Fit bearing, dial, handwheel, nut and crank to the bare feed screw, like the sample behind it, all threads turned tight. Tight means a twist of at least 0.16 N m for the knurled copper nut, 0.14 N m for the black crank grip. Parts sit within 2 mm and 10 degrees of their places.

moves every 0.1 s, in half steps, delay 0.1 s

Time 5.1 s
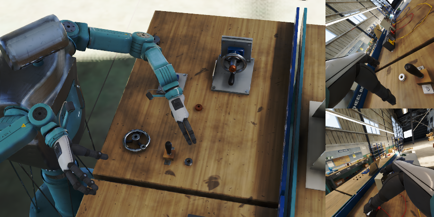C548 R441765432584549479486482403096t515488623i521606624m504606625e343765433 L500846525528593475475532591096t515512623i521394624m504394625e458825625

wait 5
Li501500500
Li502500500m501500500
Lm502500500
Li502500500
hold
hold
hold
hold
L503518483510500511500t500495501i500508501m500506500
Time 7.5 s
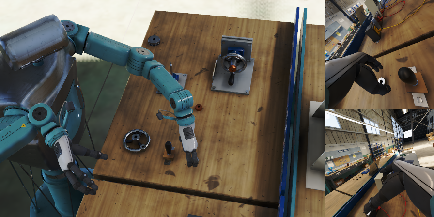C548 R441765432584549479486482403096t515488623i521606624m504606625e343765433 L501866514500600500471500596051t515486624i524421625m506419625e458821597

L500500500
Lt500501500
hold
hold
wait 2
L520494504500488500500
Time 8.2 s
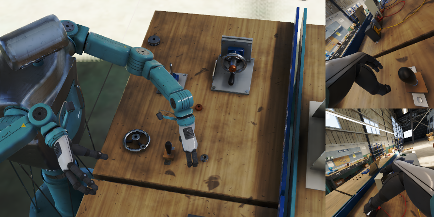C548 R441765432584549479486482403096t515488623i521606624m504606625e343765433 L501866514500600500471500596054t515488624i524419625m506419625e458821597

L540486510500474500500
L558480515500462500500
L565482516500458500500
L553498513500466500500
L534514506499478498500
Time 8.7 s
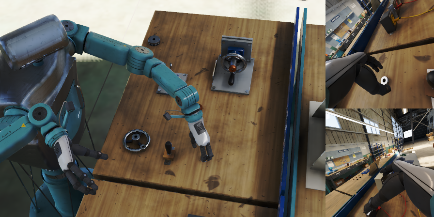C548 R441765432584549479486482403096t515488623i521606624m504606625e343765433 L514863517499600500444500583054t515488624i524419625m506419625e458817594

L517520503499488498500
L505516502
hold
hold
hold
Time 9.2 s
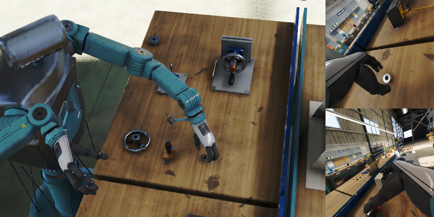C548 R441765432584549479486482403096t515488623i521606624m504606625e343765433 L516866517500600499440500580054t515488624i524419625m506419625e457818593

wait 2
L499510498t500495500i500505500m500505500
L499520498
L499526498t500495500i500505500m500505500
L502524499t500496500i500505500m500505500
L500518500t500496500i500505500m500505500
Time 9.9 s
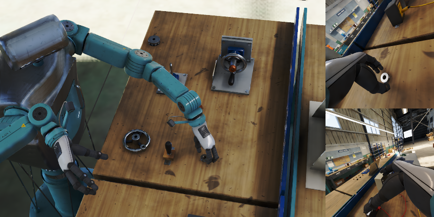C548 R441765432584549479486482403096t515488623i521606624m504606625e343765433 L516870517500600499440500580042t515482624i524425625m506425625e456820592

L500510500t500496500i500505500m500505500
Lt500496500i500505500m500505500
Lt500495500i500505500m500505500
Li500505500m500505500
Lt500494500i500505500m500505500
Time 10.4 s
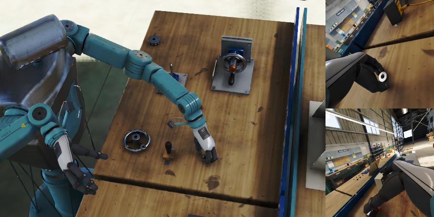C548 R441765432584549479486482403096t515488623i521606624m504606625e343765433 L516871517500600499440500580031t516479625i524433626m506433625e456820592

Lt500494500i500506500m500505500
Lt500493500i500506500m500505500
Lt500498500i500501500m500505500
Lt500492498i499502499m500502499
L501500502t501484496i499506498m500504497
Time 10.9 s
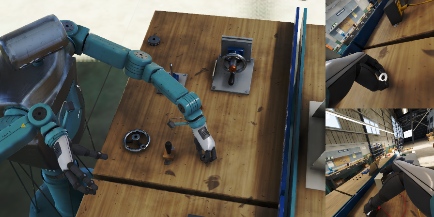C548 R441765432584549479486482403096t515488623i521606624m504606625e343765433 L516871517500600499440500580025t516477625i524437626m506438626e456820592

L500478509500498500500t501477494i498509497m500507496
L496452520500494500500t501478494i498510497m500509496e517482541
L485440552500486500500i498511496m500510496
L474448585500478500500
L470458605500472500500t502479494
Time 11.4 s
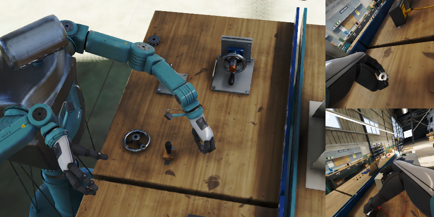C548 R441765432584549479486482403096t515488623i521606624m504606625e343765433 L513861527500600499432501574022t515474625i524437625m507438625e460819608

L470462609501470502500
L470464609501470502500
L467464609501470502500
L468464610501470502500e482486597
L470462609501470502500e478480593
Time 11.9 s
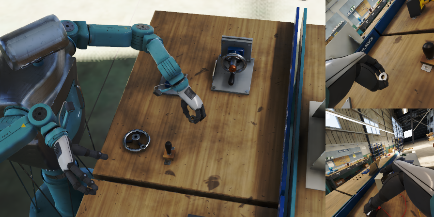C548 R441765432584549479486482403096t515488623i521606624m504606625e343765433 L505851555500600499415501553022t515474625i524437625m507438625e458818636

L470462609501470502500
L469462608501472502500
L470462609501472502500
L470464609501470502500
L470464609501470502500
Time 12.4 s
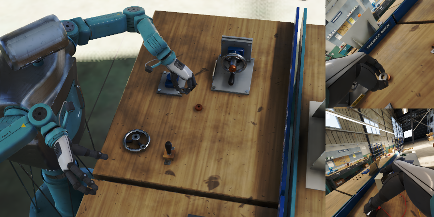C548 R441765432584549479486482403096t515488623i521606624m504606625e343765433 L497841584500600499404501529022t515474625i524437625m507438625e449813658

L469464608501470502500
L469462608501470502500
L472464604501472502500
L476470589501476502500
L480480569501482502500
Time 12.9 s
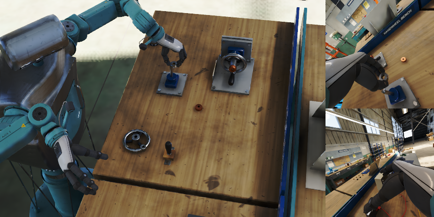C548 R441765432584549479486482403096t515488623i521606624m504606625e343765433 L490832611500600499400500504022t515474625i524437625m507438625e434806675

L488494541502490499500
L495506518502494499500
hold
L501504502
hold
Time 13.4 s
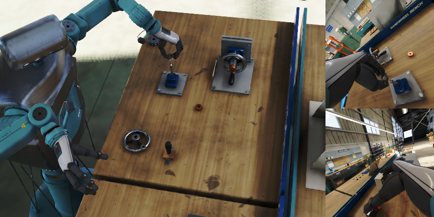C548 R441765432584549479486482403096t515488623i521606624m504606625e343765433 L488832616500600500400500498022t515474625i524437625m507438625e430805678

L500500500
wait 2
L497514499
L496528497
L497534499t503479494
L499530498
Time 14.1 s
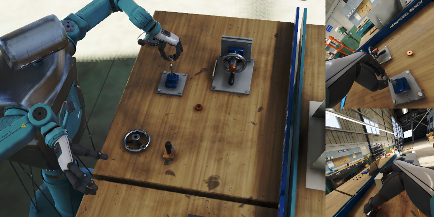C548 R441765432584549479486482403096t515488623i521606624m504606625e343765433 L488836616500600500400500498022t515474625i524437625m507438625e429806679

L497528499
L500526500
L500522500e495496504
L500516500
L500508500
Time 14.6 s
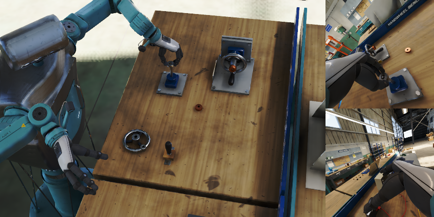C548 R441765432584549479486482403096t515488623i521606624m504606625e343766433 L487843616500600500400500498022t516475625i524437625m507438625e427806680

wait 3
L500500500t501489498i499505499m499505499
Lt500499500i500500501m500501500
L500498500t500501500i500499500m500499500
L498496501t500501500i500499500m501498500
L497490499499500498500t500502499i500498499m500498499
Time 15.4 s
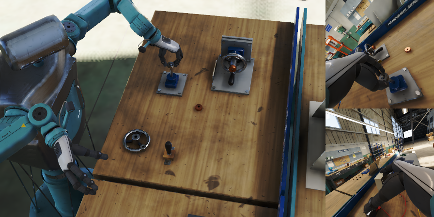C548 R441765432584549479486482403096t515488623i521606624m504606625e343766433 L487843616500600500400500498026t516477625i524435626m507436626e427806680

L496484500500500496500t500503499i500498499m500498499
L496486500i500494500m500494500
L497490499t499500500i500495500
L500494500499500498500
L500498500
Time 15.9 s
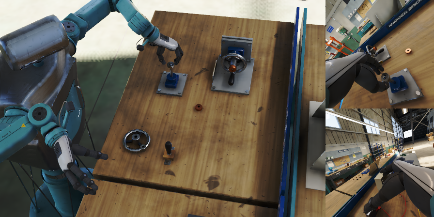C548 R441765432584549479486482403096t515488623i521606624m504606625e343766433 L487840616502600500400502498034t516478624i524429625m507429625e427805680

hold
hold
Lt500492500i497507500m497507500
Lt501486500i497511500m497511500
hold
hold
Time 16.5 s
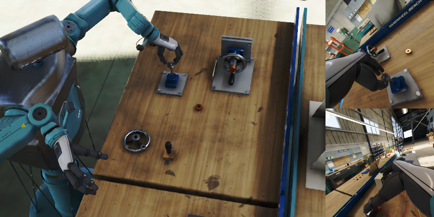C548 R441765432584549479486482403096t515488623i521606624m504606625e343766433 L487840616503600499400503498017t516469624i522437625m504437626e427805680

hold
Li500501500
hold
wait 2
L500504500
L500508500
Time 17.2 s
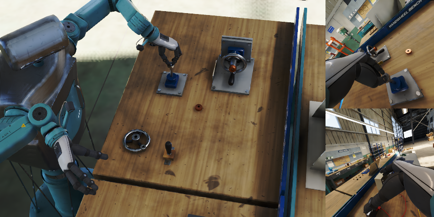C548 R441765432584549479486482403096t515488623i521606624m504606625e343766433 L487840616503600499400503498009t517464624i521441625m504440625e427805680

L497512499
L496516500
L496524500t499499500
L496530500m501500500
L496538502t499499501m501500501
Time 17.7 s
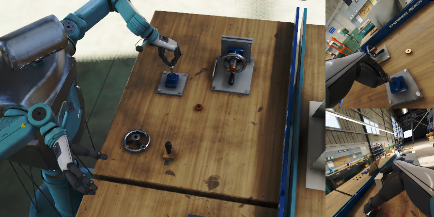C548 R440765432584549479486482403096t515488623i521606624m504606625e343765433 L486842616505600499400505498007t516463624i521441625m504441625e426805681

L498540501t498501501m501499502
Li500498501m500498503
Lt498503501i500496502m499496503
L496522502
hold
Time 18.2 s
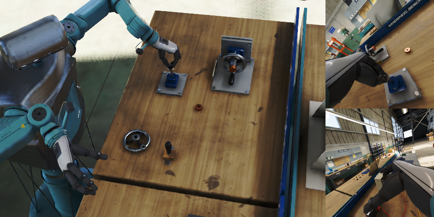C548 R440765432584549479486482403096t515488623i521606624m504606625e343766433 L486844616505600499400505498005t515462625i521442625m504442625e426806681

hold
L499528503
L499536503
L499540503
L497542504
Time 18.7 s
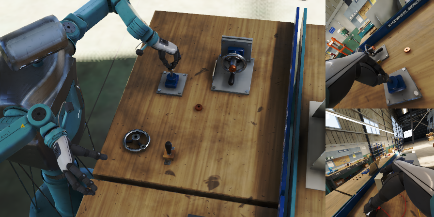C548 R440765432584549479486482403096t515488623i521606624m504606625e343766433 L486846616505600499400505498005t515462625i521442626m504442625e425806681

Lt499502499i500498500m500497500
Lt499504498i500497499m500495500
Lt499505498m500494500
Lt499506499i501497500m500493501
L499520503t499506501m500493503
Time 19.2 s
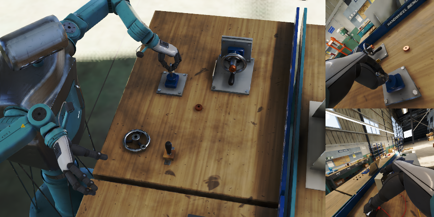C548 R441765432584549479486482403096t515488623i521606624m504606625e343766433 L486848616504600499400504498008t515463622i521440624m504440624e425807681

L499526503t499506503i500498502m500494504
L499534503
L499540503i499500502m500502502
L497540504m500504502
Lm499505501
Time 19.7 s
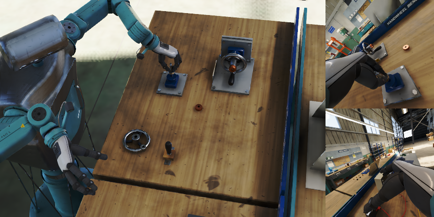C548 R440765432584549479486482403096t515488623i521606624m504606625e343765433 L487851616505600499400505498009t514465624i521442626m504441626e425808681

L496526502i500498501
Li500496501m499501500
Li501495500m500498500
L495524503
L496530502
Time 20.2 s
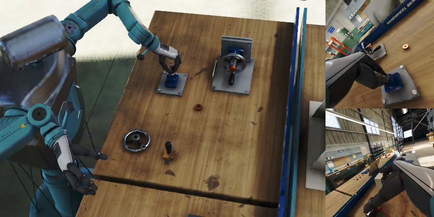C548 R440765432584549479486482403096t515488623i521606624m504606625e343766433 L487852616505600499400505498009t514465624i521441625m504443625e425808681

L496536502
L496538502
L496538502
L496532502
hold
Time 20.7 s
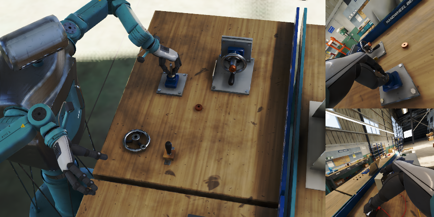C548 R440765432584549479486482403096t515488623i521606624m504606625e343766433 L486855616505600499400505498009t514465624i521441625m504443625e425809681

hold
hold
L496530502
L496538502
L496536502
Li500499501m501496501
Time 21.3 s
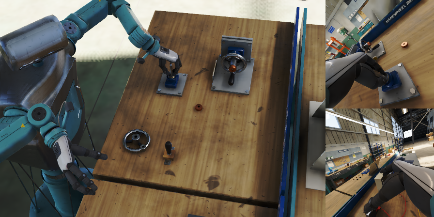C548 R440765432584549479486482403096t515488623i521606624m504606625e343765433 L487856616505600499400505498009t514466624i521441625m504443624e425809681

Li500499502m501494502
Lm501492502
L495530503t500502501m501495502
L495520503t500500499i500498500m500501500
L494506505503502507500t500500499i500498499m499503499
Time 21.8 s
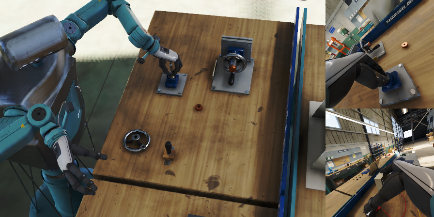C548 R440765432584549479486482403096t515488623i521606624m504606625e343766433 L487856616505600499400505498011t514466624i521442626m505438625e425809681

L492486515505506506500t500501500i500498499m499502499
L489468532506514504500t500502500i500498499m499500499
L478474566511530499500t500503501i500499500m500498500
L469496597515544499500t500506500i500496499m500494500
L465512617519552498500t501511501i501489501m501488501
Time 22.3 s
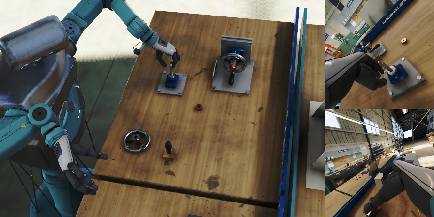C548 R441765432584549479486482403096t515488623i521606624m504606625e343766433 L482852629504600507402502519017t514470624i521437625m504438624e411799688

L466516618518554496500t501516500i502484500m501483501
L466514609517550494500t501518500i502482500m502481500e403436506
L469512599516546492500t500519500i501482500m501481500e429444496
L472512591514544493500t500517500i501484500m501484500
L475510587514540491500
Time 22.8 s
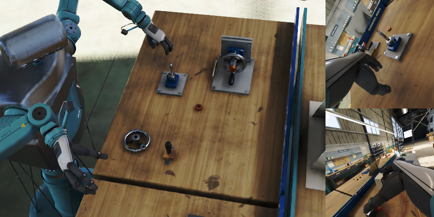C548 R441765432584549479486482403096t515488623i521606624m504606625e343765433 L474856657514597518419501559070t515495625i523410625m506411625e387781689

L477508582511536490500e453516500
L476510585511536490500e445554506
L472512591511542490500e452566505
L471516589511544490500e466558503
L476522571508536489500e479552501
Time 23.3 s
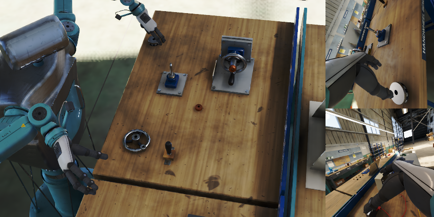C548 R441765432584549479486482403096t515488623i521606624m504606625e343765433 L468859681530594519444501583080t515501624i524406625m506406625e375792690

L484528550507524492500e489540501
L492526526505512496500
L497518508
hold
L502502499
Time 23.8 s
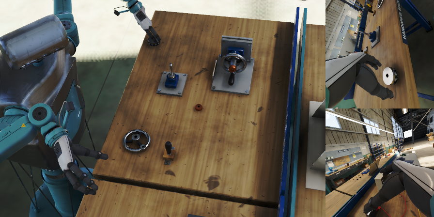C548 R441765432584549479486482403096t515488623i521606624m504606625e343765433 L466864687536592518454501589080t515501624i524406625m506406625e374798690

hold
hold
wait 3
L501504497t500496500i500505500m500504500
L505510496t500495500i500506500m500505500
L505518496t500495500i500506500m500505500
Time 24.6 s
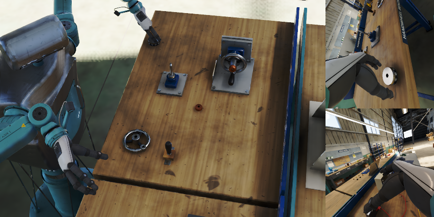C548 R441765432584549479486482403096t515488623i521606624m504606625e343765433 L466864687536592518454500589076t515499624i524409625m506408625e374798690

L503524496t500495500i500506500m500505500
L502524499t500495500i500506500m500505500
L500522500t500495500i500506500m500505500
L500514500t500496500i500505500m500505500
L500508500t500496500i500505500m500505500
